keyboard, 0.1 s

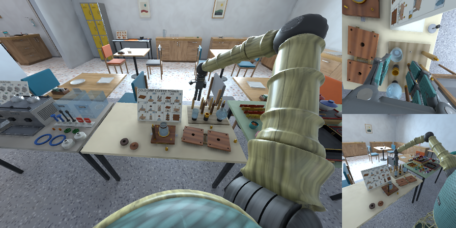R 221 516 816, 0 100 0, 28 0 96, 50. Base. Head -27 41. Camera 772, 0 66 76, 100 0 0

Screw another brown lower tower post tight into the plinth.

> d22 f4 w16 q6
